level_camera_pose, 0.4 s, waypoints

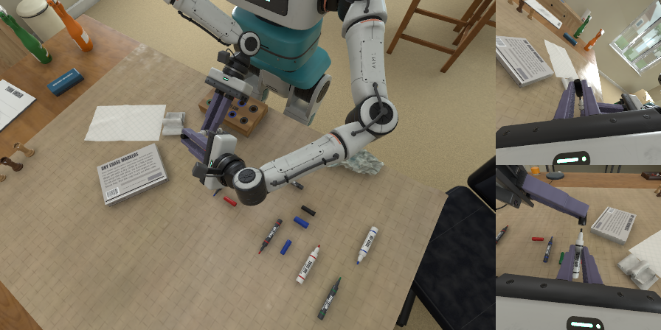R -156 629 416, -47 54 -70, -78 11 61, 16. L -197 574 362, -66 32 68, 30 -72 63, 16. Camera 1598, -6 90 43, 100 7 0
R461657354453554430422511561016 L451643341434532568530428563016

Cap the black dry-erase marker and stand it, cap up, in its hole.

R461657353453554430422511561000 L451644341434532568530428563000
